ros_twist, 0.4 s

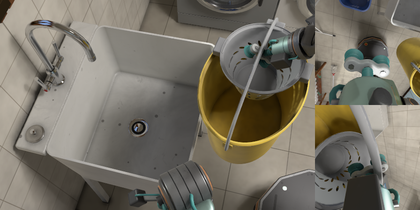R 465 -178 1232, 72 -7 -69, 69 -6 73, 40. L 544 226 1238, 0 0 -100, 0 -100 0, 40. Camera 507 353 1989, 19 -41 -89, -96 -26 -8

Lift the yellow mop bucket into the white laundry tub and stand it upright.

right_twist: {linear: {x: 0.182, y: -0.019, z: 0.066}, angular: {x: -0.03, y: -0.24, z: 0.11}}
right_gripper: {position: 0.040}
left_twist: {linear: {x: 0.000, y: 0.000, z: 0.000}, angular: {x: 0.00, y: 0.00, z: 0.00}}
left_gripper: {position: 0.040}
